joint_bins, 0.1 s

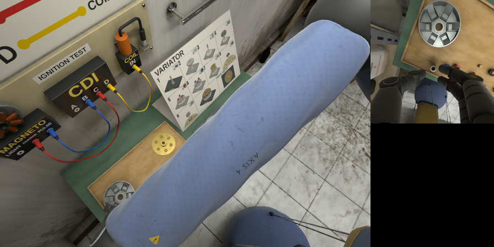R joints 111 -4 -113 91 -65 20 -101, 696 236 86, 0 0 -100, 29 -96 0, 27, tips 0 -25 176, 15 24 178, -15 24 178. Torso joints 581. Base. Camera 643 140 750, 22 -32 -92, -77 -64 4

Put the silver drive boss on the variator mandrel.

127 128 127 128 128 127 128 45 128 128 128 128 128 128 128 128 128 128 128 128 128
